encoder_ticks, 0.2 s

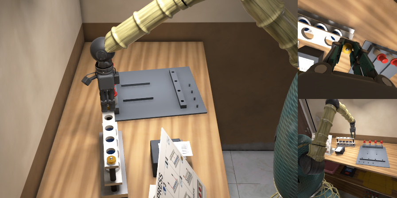R joints 140 -12 15 84 0 -54 169, 808 40 173, 0 1 -100, 52 -86 -1, 27. Torso joints 588. Base. Camera 200 1129 1088, 30 -75 -59, -93 -37 -2
3637,1907,2221,3007,2043,1435,3966,27,588,0,0,2048

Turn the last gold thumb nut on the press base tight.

3627,1935,2254,3009,1987,1435,3858,35,589,0,0,2048
